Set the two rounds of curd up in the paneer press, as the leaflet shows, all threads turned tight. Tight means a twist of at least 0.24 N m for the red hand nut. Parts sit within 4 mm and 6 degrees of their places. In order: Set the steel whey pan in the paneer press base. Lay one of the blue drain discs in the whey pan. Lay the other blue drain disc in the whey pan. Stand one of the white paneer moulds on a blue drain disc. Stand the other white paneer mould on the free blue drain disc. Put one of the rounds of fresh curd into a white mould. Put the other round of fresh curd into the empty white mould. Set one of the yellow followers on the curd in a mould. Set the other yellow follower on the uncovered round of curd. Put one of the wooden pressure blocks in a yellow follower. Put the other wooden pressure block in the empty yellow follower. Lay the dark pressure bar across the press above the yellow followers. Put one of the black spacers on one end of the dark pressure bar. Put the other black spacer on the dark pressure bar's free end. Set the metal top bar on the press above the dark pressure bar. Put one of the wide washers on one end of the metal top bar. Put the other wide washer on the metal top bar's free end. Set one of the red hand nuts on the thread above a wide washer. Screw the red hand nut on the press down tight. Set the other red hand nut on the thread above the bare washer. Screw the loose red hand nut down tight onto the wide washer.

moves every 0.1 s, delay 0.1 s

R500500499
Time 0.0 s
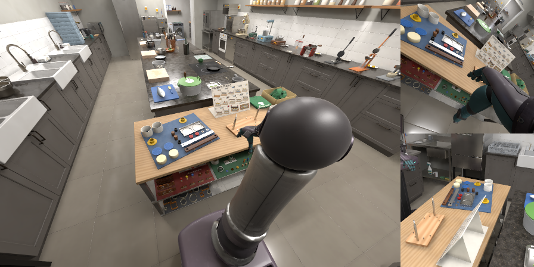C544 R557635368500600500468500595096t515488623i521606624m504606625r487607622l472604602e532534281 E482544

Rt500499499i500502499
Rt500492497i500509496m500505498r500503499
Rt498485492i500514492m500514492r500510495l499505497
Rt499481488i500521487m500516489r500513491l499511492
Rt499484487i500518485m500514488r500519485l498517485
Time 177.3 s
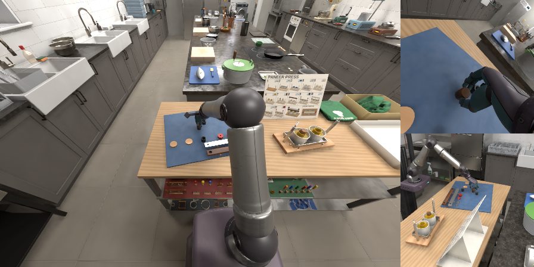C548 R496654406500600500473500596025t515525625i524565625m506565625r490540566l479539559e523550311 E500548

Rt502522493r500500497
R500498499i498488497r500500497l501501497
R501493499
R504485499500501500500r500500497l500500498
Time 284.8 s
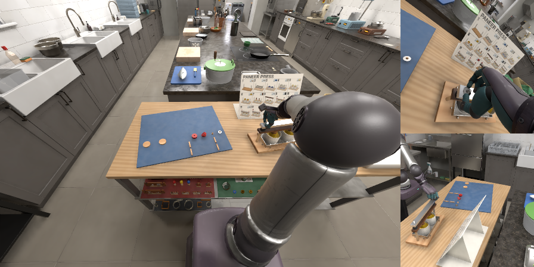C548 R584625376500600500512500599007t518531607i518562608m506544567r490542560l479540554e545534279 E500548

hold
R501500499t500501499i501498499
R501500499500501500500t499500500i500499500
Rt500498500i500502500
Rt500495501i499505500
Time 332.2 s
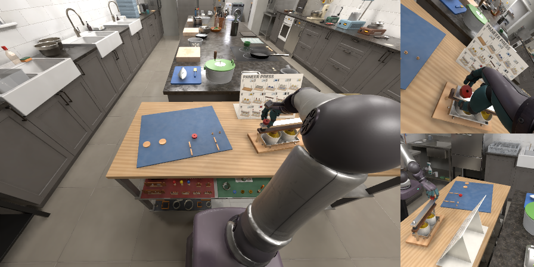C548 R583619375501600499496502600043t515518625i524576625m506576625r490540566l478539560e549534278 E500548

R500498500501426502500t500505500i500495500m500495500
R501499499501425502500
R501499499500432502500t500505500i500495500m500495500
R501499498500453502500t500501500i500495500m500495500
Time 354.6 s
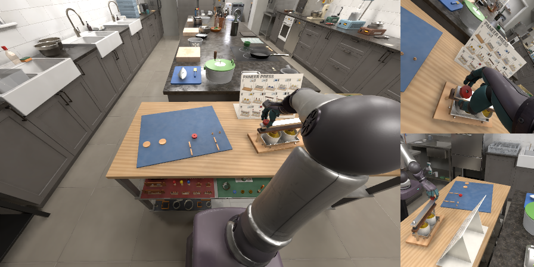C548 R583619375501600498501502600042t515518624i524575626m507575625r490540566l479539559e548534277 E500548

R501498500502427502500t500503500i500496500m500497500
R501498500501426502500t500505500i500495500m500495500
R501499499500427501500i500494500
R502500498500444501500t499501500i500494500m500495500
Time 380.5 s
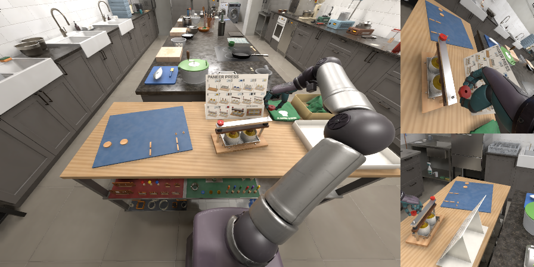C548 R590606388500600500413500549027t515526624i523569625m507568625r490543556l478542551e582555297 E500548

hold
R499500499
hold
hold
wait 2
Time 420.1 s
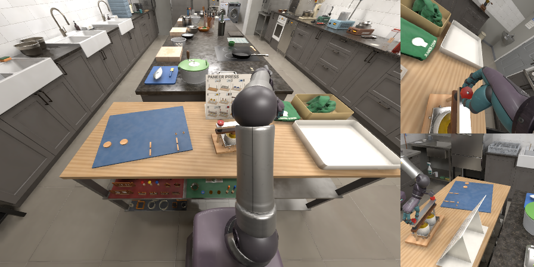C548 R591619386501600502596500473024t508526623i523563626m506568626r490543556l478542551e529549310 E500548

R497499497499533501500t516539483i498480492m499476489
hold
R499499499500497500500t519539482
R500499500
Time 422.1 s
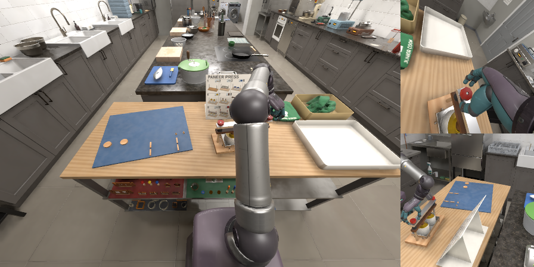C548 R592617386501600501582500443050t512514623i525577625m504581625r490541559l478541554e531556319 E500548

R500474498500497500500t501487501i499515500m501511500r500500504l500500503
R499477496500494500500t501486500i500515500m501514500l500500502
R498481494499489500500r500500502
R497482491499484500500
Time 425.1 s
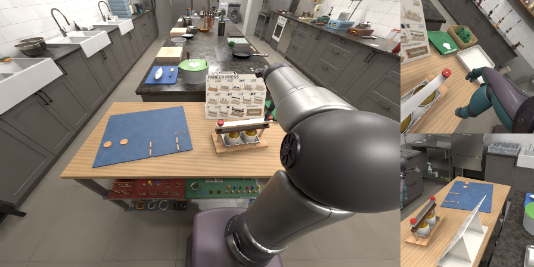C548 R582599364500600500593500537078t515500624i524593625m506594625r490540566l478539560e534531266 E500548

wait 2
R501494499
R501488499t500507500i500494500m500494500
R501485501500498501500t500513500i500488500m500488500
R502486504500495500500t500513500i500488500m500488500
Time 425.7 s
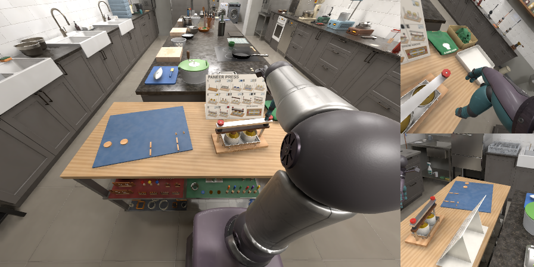C548 R582598364500600500593500537075t515501624i524591625m506592626r490540566l478539560e534531266 E500548

R504490508500490500500t500506500i500495500
R506495512500486500500t501510500i500495500m500495499r500500499l501500499
R508500517500481500500t500503500m500496500r501500500l501500500
R510505520500478500500t500499500i500499500m500499500
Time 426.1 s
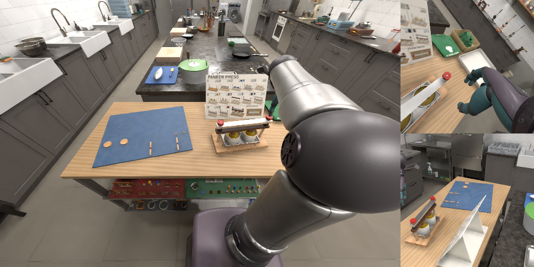C548 R583595365500600500590500543053t515513624i524581625m506581625r490540566l478539560e535531267 E500548

R510510523500476500500t501514498i499491499m500491499r500500499l500500499
R511513524500475500500t499500500i500499500m500499500r499500500l500501500
R511516524501475500500t500498500
R512518524501475500500r500500501l500500501
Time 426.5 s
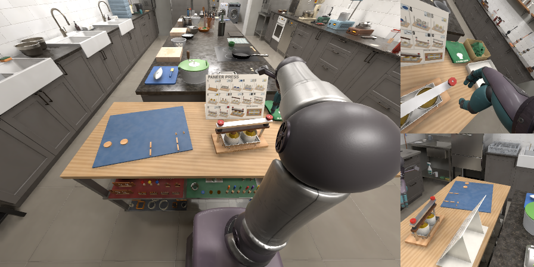C548 R586597373499600499575501566035t516523624i523573625m506573625r490540565l479539559e535532272 E500548

R511521523501475500500
R511522522501476500500
R509522519501479500500
R508521515501483500500
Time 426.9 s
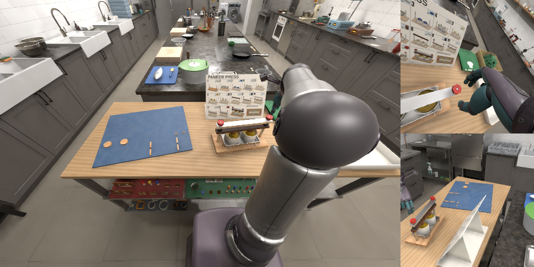C548 R589604381499600499555501584045t515517624i524577625m506577625r490540566l479539560e538533279 E500548

R505520509501489500500
R503517505501494500500
R501512501
hold
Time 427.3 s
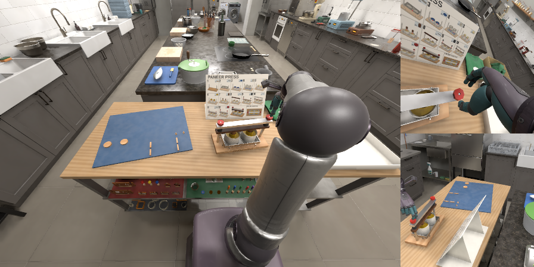C548 R591610385500600499541501591045t515517624i524577625m506577625r490540566l479539560e541535284 E500548

hold
R500500499
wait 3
R500502499
R500506499
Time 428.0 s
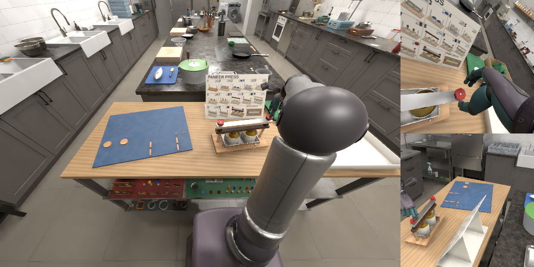C548 R591612385499600500541501591045t515517624i524577625m506577625r490540566l479539560e541535285 E500548

R500513499500499499500
R500517499
R500518499
R500515499t500505500i500495500m500495500
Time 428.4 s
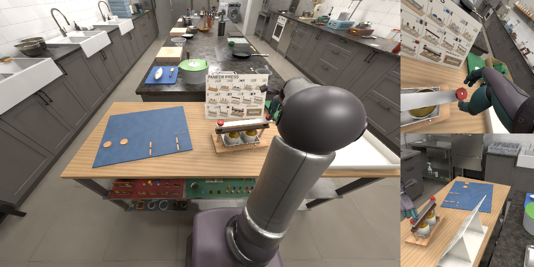C548 R591615386500600500540500592045t515517624i524577625m506577625r490540566l479539560e542535286 E500548

hold
Rt500505500i500495500m500495500
R500501499501501500500t500504500i500495500m500495500
Ri500495500m500495500
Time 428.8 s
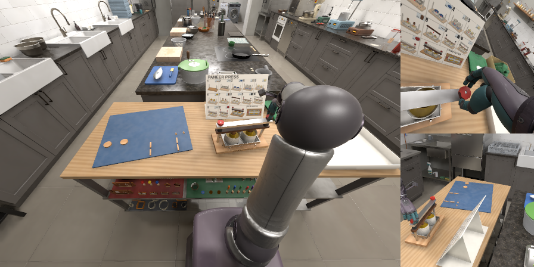C548 R591619386500600500540500592035t516521624i524572625m506572625r490540566l479539560e542536287 E500548

Rt499504500i500495500m500495500
R500499499500500500500t500501500i500499500m500499500
Rt501516496i499492498m500493497r500500498l500500499
Rt503531490i498485495m499486494r500500497l501500497
Rt504540483i497479493m499481491r500500497
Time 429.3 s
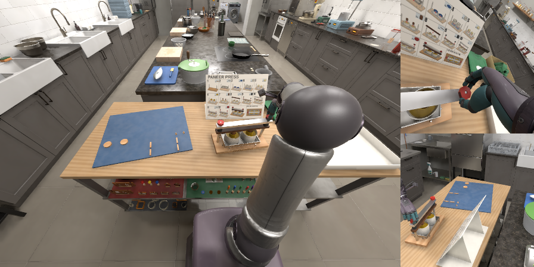C548 R591619386500600500541500591028t515524624i524567626m506568625r490540565l478539559e542536287 E500548

R500499499i497480493r500500497l501501497
Rt505540482i497478492m500480491r500500497
Rr500500497l500500498
Rr500500497l500500498
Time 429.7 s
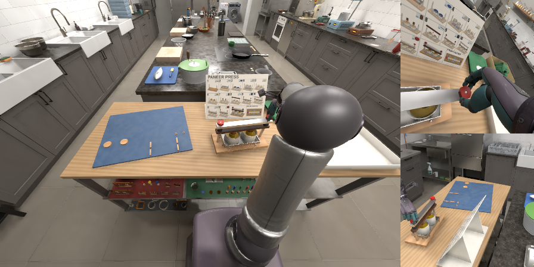C548 R591619385500600500541500591026t515526624i524567625m506567625r490540562l479540556e542536287 E500548

hold
Rr500501497l500501498
R499499500
hold
Rr500501499l500501498
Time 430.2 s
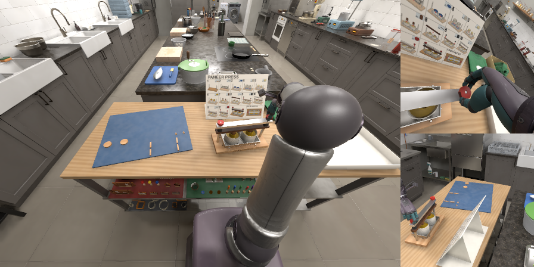C548 R591619386500600500541500591026t515526624i525566625m507567625r490541558l479541553e542536287 E500548

hold
hold
R500499500500505500500r499501499
R500499500500511500500
R500498500500516500500
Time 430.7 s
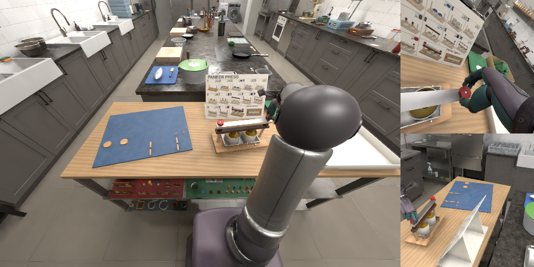C548 R591619386500600500543500590026t515525624i525566625m507567625r490542556l478542551e542536287 E500548

R499498499501518500500
R500499499501519500500
R500499499501519500500t509540482
R500498499500520500500
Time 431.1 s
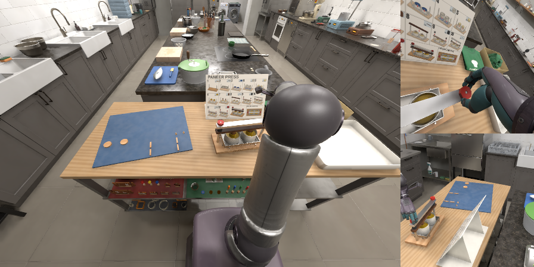C548 R591619386500600500559500581026t511526624i525566625m508567625r490542556l478542551e537536289 E500548

R500498499500520500500t513540482m497479491
R501498499500520500500
R501498499500520499500t516539482
R501498499500520499500t518539482
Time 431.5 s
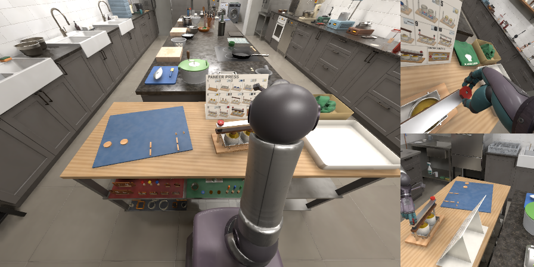C548 R591619386500600500574500567023t507527623i525564625m504566625r490542556l478542551e532538291 E500548

R501498499500519500500
R501498499500516500500t520540481m501480491
R500499499500498500500
Rt522540481i495480492
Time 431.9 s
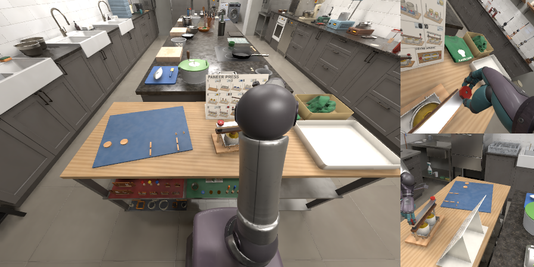C548 R591619385500600500585500552023t506527623i525564625m505566625r490542556l478542551e527540295 E500548

R500499499
hold
Rt522540480
Rt516532488i496484494m500485494
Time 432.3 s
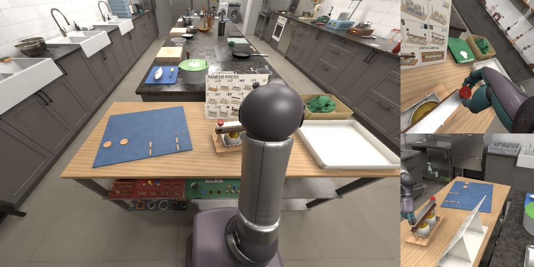C548 R591619386500600500581500559024t508527623i525565625m505566625r490542556l478542551e529539294 E500548

Rt506511498i499494499m500495499
R500499500500502500500t500499500i500501500m500501500
Rt500497500i500503500m500503500
R500499499t501496500i500505500m500505500
R500493499500500500500t505489500i500512500m500512500r500500503l500499504
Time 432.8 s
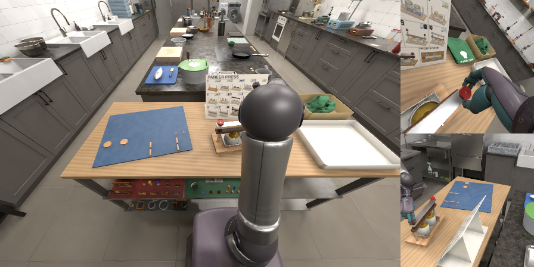C548 R591619386500600500581500559027t507525624i525566625m505568625r490542556l478542551e528539294 E500548

R500485498t507493500i499507500m501508500r500499504l500499503
R499470496t505486501i499515500m501515500r501497505l501498506
R497459490t503484501i499517500m501517500r500499505l500500503
R490455476m500513500r500499505l500500503
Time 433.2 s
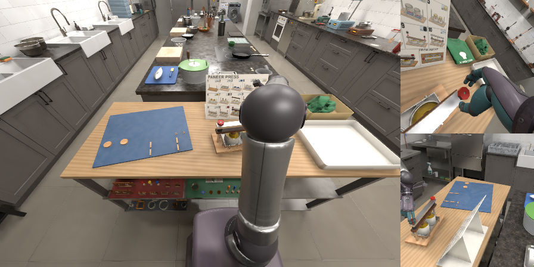C548 R591615385500600500581500558051t513514624i524579625m506580625r490541560l478540555e529538292 E500548

R484459460i500507500r500501503l500500502
R478470448r500500502
R477480445
R481489454l501500501
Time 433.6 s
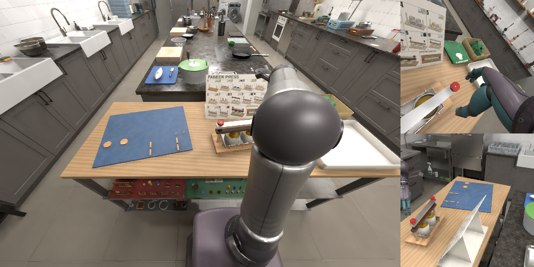C548 R587603378500600501581499558078t514500625i524593626m506593625r490540565l478540558e530533277 E500548

R487494466
R493498480
R496499490l500499501
hold
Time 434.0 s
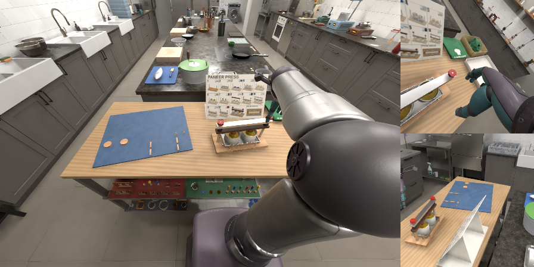C548 R581599364500600501581499558078t514500625i524593626m506593625r490540566l479540559e535531262 E500548

hold
hold
hold
hold
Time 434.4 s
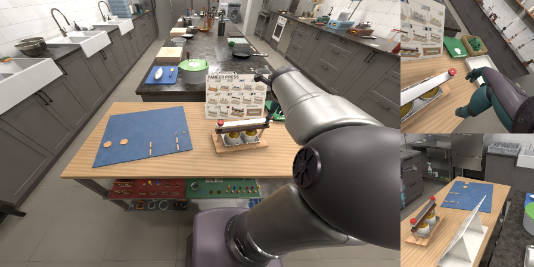C548 R581599363500600500581500558078t514500625i524593626m506593625r490540566l479539560e535531261 E500548

hold
hold
hold
hold
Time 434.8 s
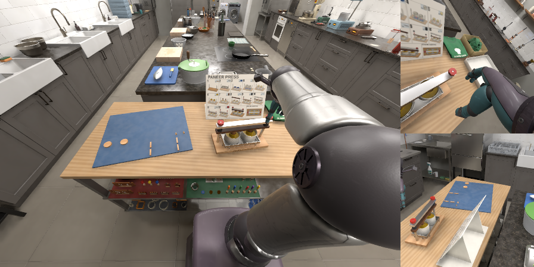C548 R581599363500600500581500558078t514500625i524593626m506593625r490540566l478539560e535531261 E500548

hold
hold
hold
hold
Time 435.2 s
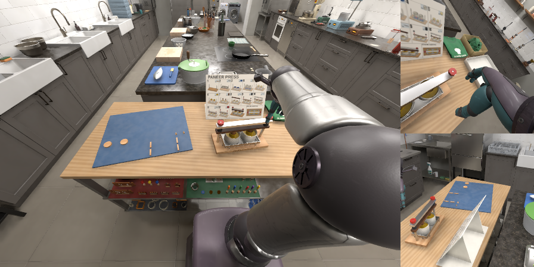C548 R581599363500600500581500558078t514500625i524593626m506593625r490540566l478539560e535531261 E500548

done
